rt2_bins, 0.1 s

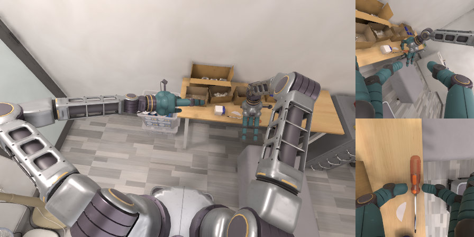R 778 -431 3, -2 -21 -98, -100 6 0, 38, tips 0 -35 208, 37 161 210, 0 32 210, -37 163 208. L 635 -13 347, 35 -87 -33, -43 -47 77, 76, tips 0 54 232, 37 -164 206, 0 -51 235, -37 -164 206. Camera 45 9 1166, 51 6 -86, 12 -99 0

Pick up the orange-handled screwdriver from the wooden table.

0 128 128 128 128 128 128 206 128 128 128 128 128 128 128 128 128 128 128 128 128 128 128 128 128 128 159 128 128 128 128 128 128 128 128 128 128 128 128
